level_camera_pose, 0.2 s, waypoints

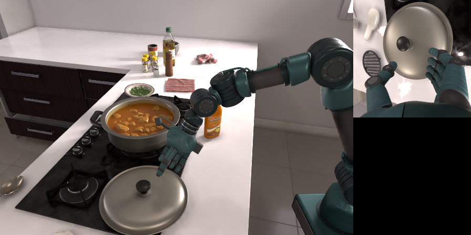R -38 611 649, -48 85 -22, 30 39 87, 71, tips 0 -46 145, 35 43 147, 12 43 146, -12 43 147, -35 43 147. Camera 745, 0 54 84, 100 0 0
R490653412452585478530539587071t500500500i500500500m500500500r500500500l500500500

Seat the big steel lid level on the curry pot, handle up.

R485653410456589484521528594072
